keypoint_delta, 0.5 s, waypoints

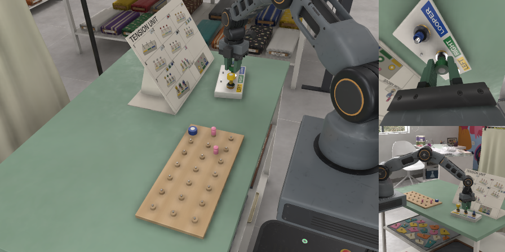R 136 624 1106, 1 100 0, 81 -1 -59, 26. Base. Camera 701, -3 63 77, 100 4 0

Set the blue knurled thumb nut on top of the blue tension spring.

R499478499491501504511500497 B500500500
